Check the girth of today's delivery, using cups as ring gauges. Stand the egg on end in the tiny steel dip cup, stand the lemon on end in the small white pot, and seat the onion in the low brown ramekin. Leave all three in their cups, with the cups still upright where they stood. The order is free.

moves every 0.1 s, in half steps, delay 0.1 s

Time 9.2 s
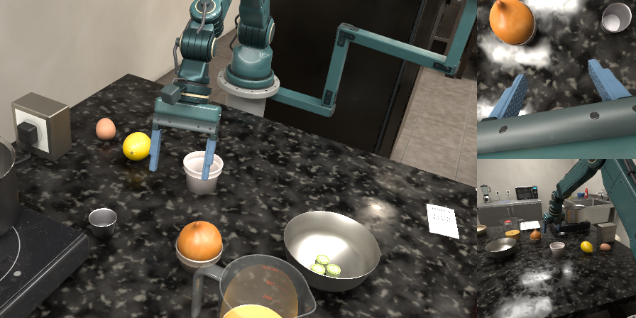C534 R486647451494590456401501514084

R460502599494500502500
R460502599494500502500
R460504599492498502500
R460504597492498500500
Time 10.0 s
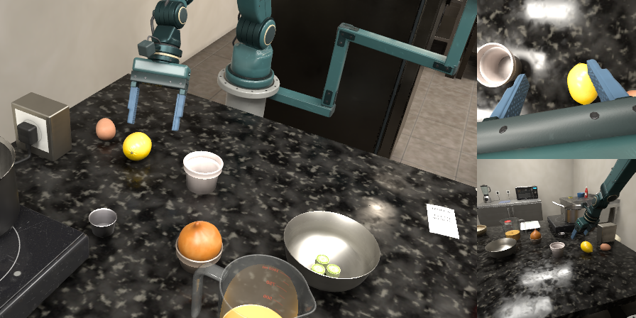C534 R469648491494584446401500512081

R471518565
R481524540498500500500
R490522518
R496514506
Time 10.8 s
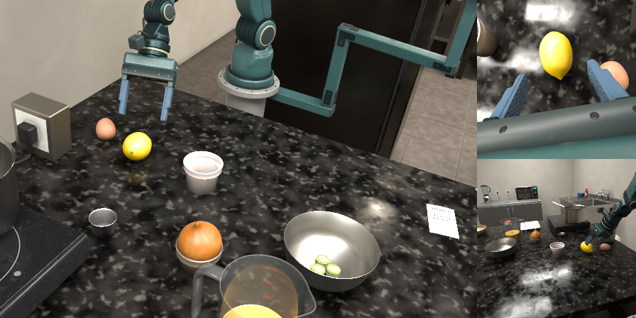C534 R463653506494582443401500511081

R498542488
R498550484498498500500
R498548484
R498542488
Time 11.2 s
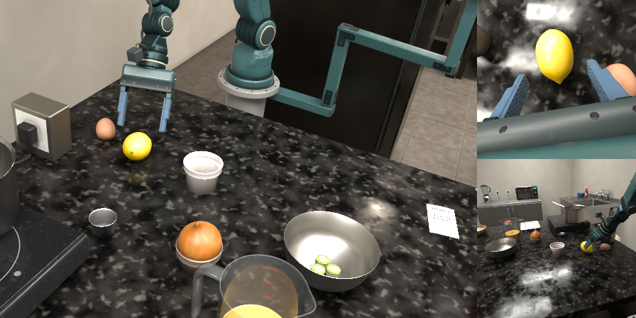C534 R462660503495582443401500510081

R498528492
R498518494
hold
hold
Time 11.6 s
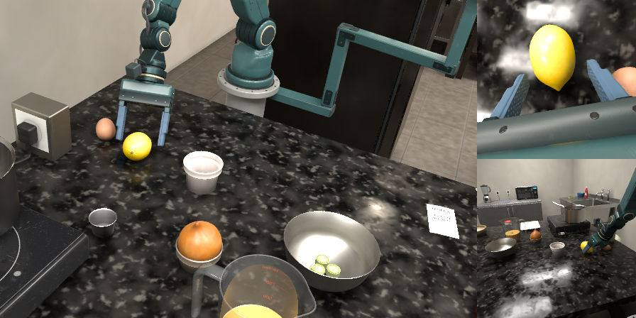C534 R462667501495582443400500510081

hold
R500500500500500500461
hold
hold
hold
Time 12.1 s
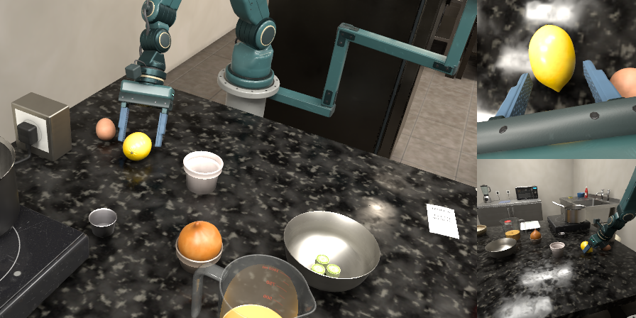C534 R462667501495582443400500510060

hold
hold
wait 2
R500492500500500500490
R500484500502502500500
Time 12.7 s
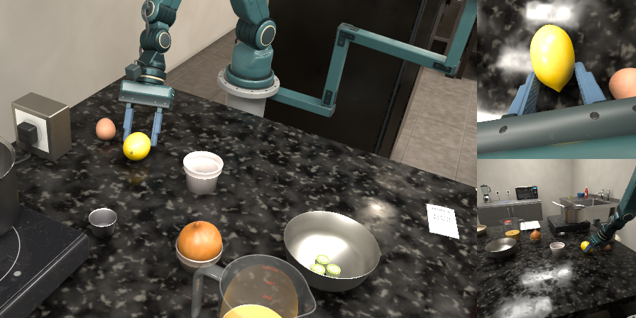C534 R462667501495582443400500510049

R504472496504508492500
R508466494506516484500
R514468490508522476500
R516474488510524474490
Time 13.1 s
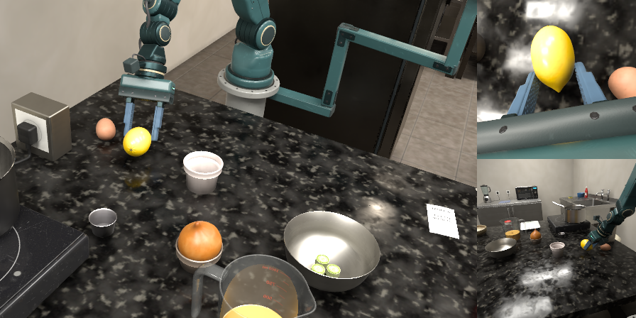C534 R463662501496584445401505515050

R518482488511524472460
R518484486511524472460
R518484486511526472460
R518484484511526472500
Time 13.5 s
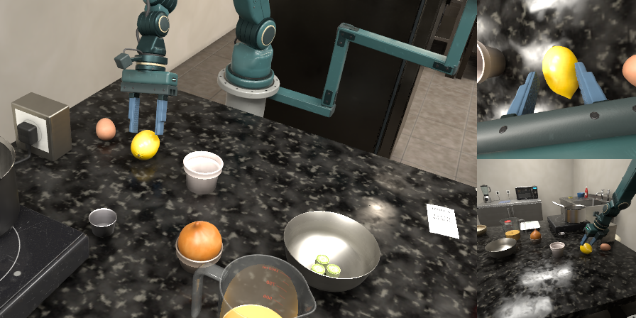C534 R466658498503588452408522533050

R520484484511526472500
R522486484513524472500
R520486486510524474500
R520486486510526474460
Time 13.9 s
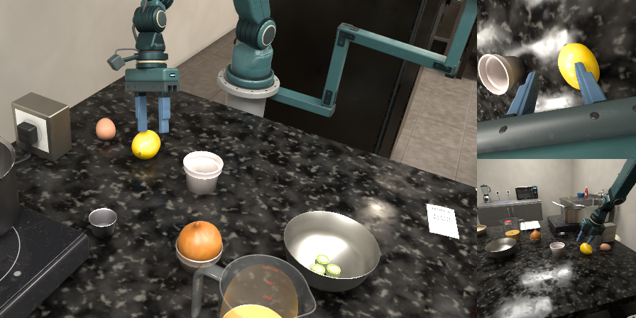C534 R471655495512590458422535551044

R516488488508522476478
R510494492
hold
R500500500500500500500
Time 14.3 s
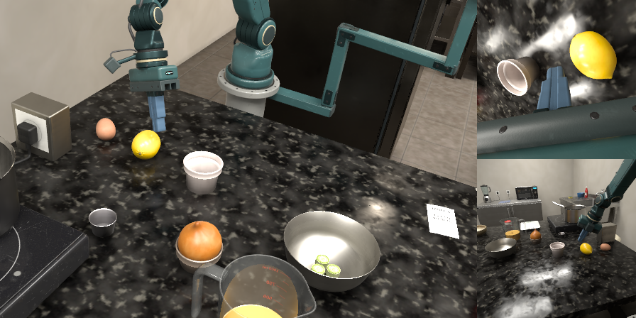C534 R474652493520590461436542564000

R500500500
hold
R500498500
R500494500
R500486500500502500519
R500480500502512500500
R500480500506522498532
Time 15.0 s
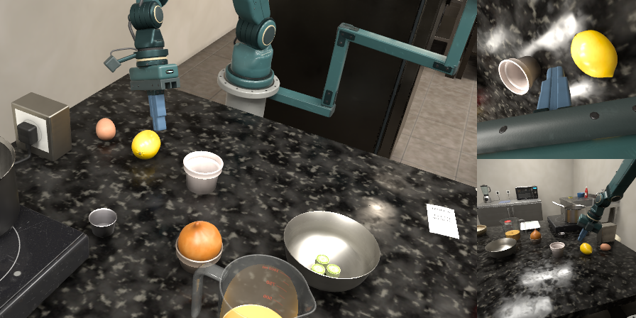C534 R474651493520590461436542564000

R500486500508530498500
R498490500508536498540
R498492500508538498524
R498492500508538498518
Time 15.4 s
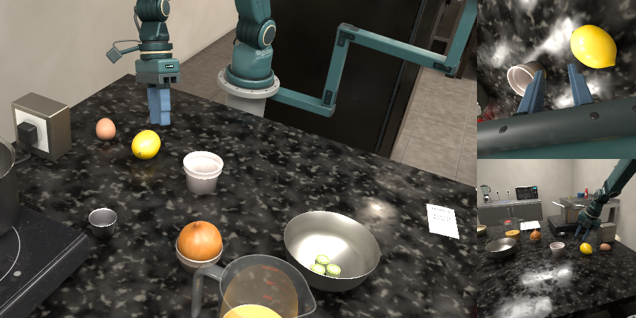C534 R474648493513591462450539577040

R500492500510538498500
R500494502510538498511
R498494500508538498500
R496494500508538498511
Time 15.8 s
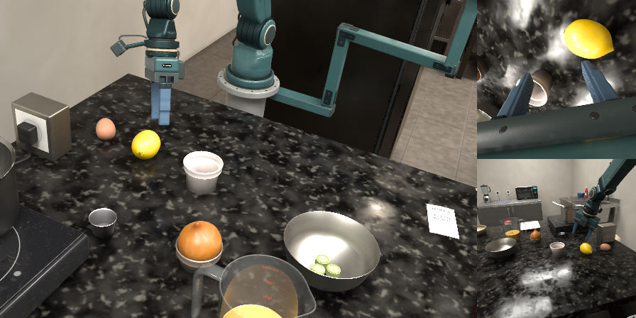C534 R473646493504594465474534590069

R494494500508538498500
R494496500508538498500
R492500500510538498500
R492502500510538498500
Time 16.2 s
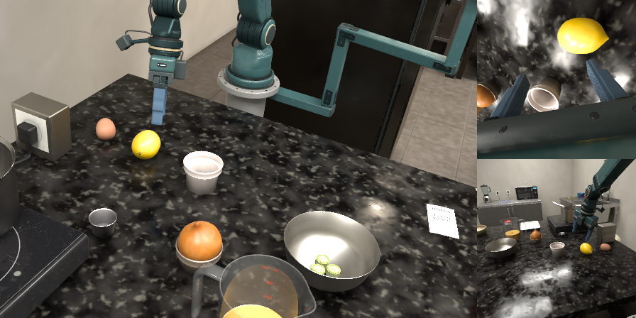C534 R472645493497596471500529596080

R492504500508538498500
R494504498508536498500
R494504500510536498500
R492504500510538498500
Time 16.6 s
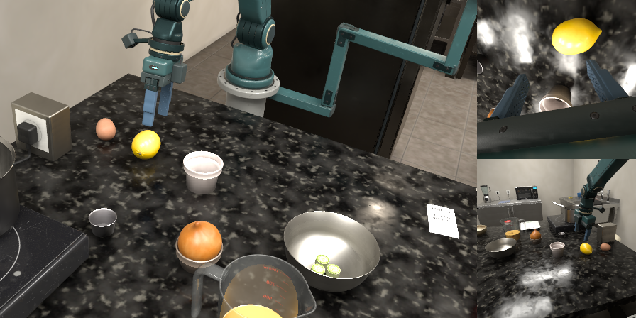C534 R471646493492597478526523594080

R494504500508538498500
R494504500508538498500
R494504500508538498500
R494502498510538498500
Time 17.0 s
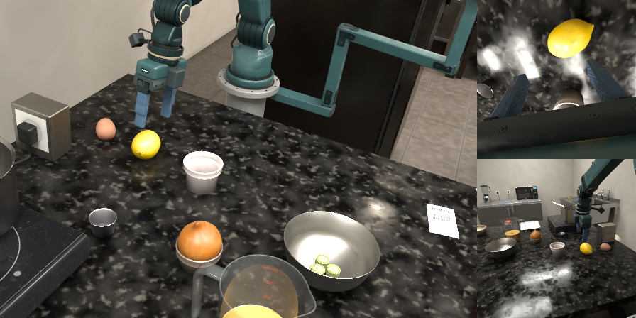C534 R470647493489599487550517585080

R494504500510536498500
R494504500508538498500
R492504500508538498500
R492504500510538498500
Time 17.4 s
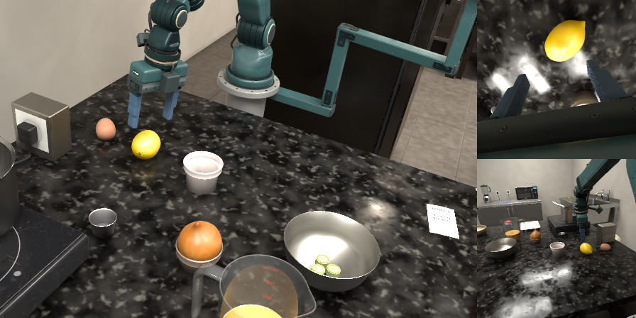C534 R468647493488599497572511569080

R494504500510536498500
R494504500508536498500
R494504500508538498500
R494504500508538498500
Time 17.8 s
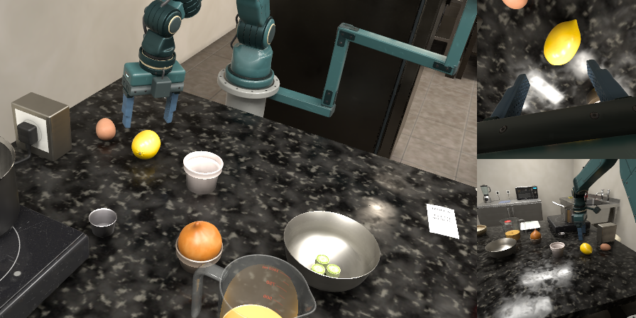C534 R467648493490599506587506548080

R494504500510538498500
R494504500510538498500
R494506500508538498500
R496506500508538498500
